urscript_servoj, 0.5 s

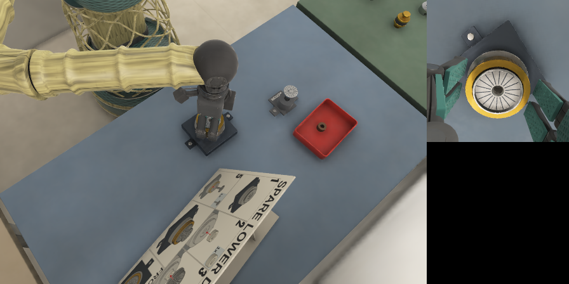R joints 100 29 89 89 98 94 -165, 804 -49 67, 0 0 -100, -70 71 0, 82. Torso joints 438. Camera 1093 -262 776, -30 24 -92, 55 84 4
servoj([1.7407, 0.5140, 1.5463, 1.5609, 1.7188, 1.6349, -2.8725])
rq_move(68)
set_torso([0.438])

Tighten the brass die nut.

servoj([1.7405, 0.5144, 1.5463, 1.5625, 1.7191, 1.6344, -2.8713])
rq_move(134)
